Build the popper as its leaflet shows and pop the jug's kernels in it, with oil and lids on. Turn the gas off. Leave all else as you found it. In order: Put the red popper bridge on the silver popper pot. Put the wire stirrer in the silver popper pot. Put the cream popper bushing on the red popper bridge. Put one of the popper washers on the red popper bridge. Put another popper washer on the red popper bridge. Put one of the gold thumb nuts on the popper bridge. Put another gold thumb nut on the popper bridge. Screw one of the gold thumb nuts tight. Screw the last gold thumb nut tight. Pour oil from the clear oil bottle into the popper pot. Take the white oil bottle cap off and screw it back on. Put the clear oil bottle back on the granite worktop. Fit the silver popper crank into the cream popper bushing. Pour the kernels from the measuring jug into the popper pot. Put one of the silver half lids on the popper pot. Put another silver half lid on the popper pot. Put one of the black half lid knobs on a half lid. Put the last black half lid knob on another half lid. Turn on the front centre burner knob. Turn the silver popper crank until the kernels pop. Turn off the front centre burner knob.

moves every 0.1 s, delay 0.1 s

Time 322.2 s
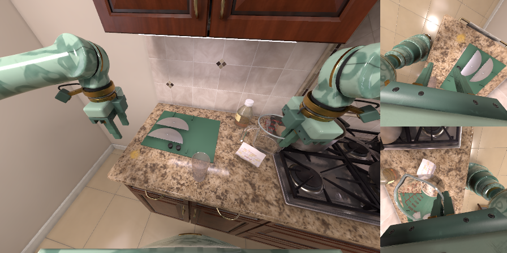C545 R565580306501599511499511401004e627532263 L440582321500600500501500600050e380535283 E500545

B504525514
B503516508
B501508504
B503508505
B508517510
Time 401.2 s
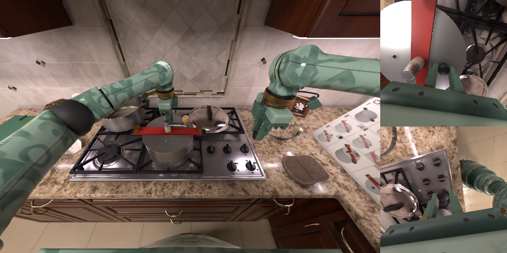C545 R553586320500600500500500400026e614530282 L472606360500600501501499600026e424555307 E500545

L501506500
L501500499
L501496499
L501495499
hold
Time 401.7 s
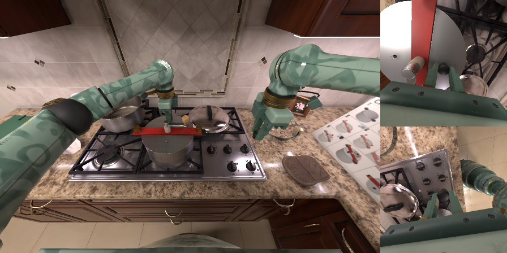C545 R553586320500600500500500400026e614530281 L472605359500600500502500600026e423554306 E500545

hold
L500499500
hold
hold
hold
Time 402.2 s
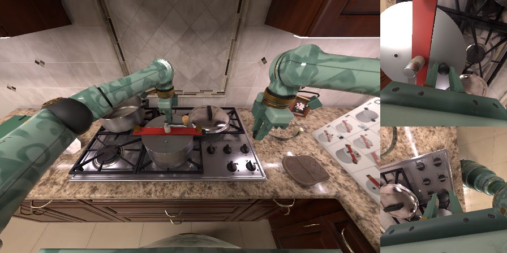C545 R553586320500600500500500400026e614530281 L472604359500600500501500600026e423554306 E500545

hold
hold
hold
hold
hold
